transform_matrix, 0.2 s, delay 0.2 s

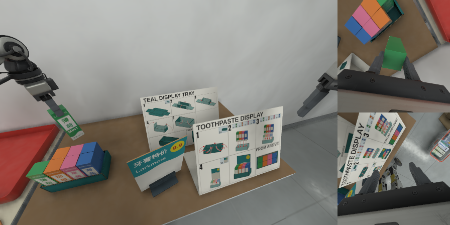R 331 -389 1167, 0 0 -100, -50 -87 0, 75. L 460 429 1083, -2 -3 -100, 61 79 -4, 46. Base. Head 0 40. Camera 125 0 1355, 77 0 -64, 0 -100 0
right matrix: 0.868 -0.497 0.004 0.331 -0.497 -0.868 -0.001 -0.389 0.004 -0.001 -1.000 1.167; gripper: 0.075
left matrix: -0.791 0.611 -0.023 0.460 0.611 0.791 -0.030 0.429 0.000 -0.038 -0.999 1.083; gripper: 0.046
base: 0.000 0.000 0.000
head: 0.000 0.699

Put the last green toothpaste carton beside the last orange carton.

right matrix: 0.868 -0.497 0.005 0.331 -0.497 -0.868 -0.002 -0.389 0.005 -0.001 -1.000 1.167
left matrix: -0.354 0.932 -0.080 0.382 0.935 0.353 -0.024 0.468 0.006 -0.083 -0.996 1.125; gripper: 0.041
